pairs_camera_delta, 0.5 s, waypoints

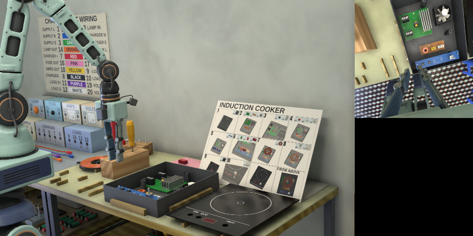R -205 121 1677, 7 98 21, 73 9 -68, 27. Base. Camera 613, -7 -98 -21

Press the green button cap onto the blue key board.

position x=-100 y=-18 z=+174 rotation rx=+0.2 ry=-0.1 rz=+0.2
